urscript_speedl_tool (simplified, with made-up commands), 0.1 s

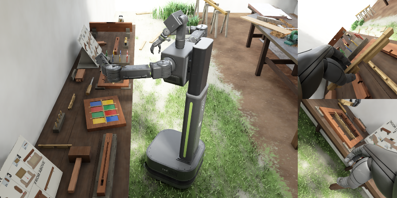R 81 925 2126, 0 100 0, -95 0 -31, 40, tips 13 13 105, 18 65 105, 4 66 105, -11 66 102, -23 68 92. L -303 925 1846, -2 94 34, -11 34 -93, 14, tips 13 -24 105, 18 -52 106, 3 -51 105, -11 -49 102, -23 -49 92. Base. Camera 1076, 1 55 83, 100 -2 0

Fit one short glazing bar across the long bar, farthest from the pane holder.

right: speedl(in_tool([0.000, 0.000, 0.000, 0.00, 0.00, 0.00]), a=5)
right: rq_move(129)
right: set_thumb([0.000, 0.000, 0.000])
right: set_index([0.000, 0.000, 0.000])
right: set_middle([0.000, 0.000, 0.000])
right: set_ring([0.000, 0.000, 0.000])
right: set_little([0.000, 0.000, 0.000])
left: speedl(in_tool([0.021, 0.030, 0.155, -0.03, 0.07, -0.07]), a=5)
left: rq_move(254)
left: set_thumb([0.000, 0.000, 0.000])
left: set_index([0.000, 0.000, 0.000])
left: set_middle([0.000, 0.000, 0.000])
left: set_ring([0.000, 0.000, 0.000])
left: set_little([0.000, 0.000, 0.000])
set_base([0.000, 0.000, 0.00])
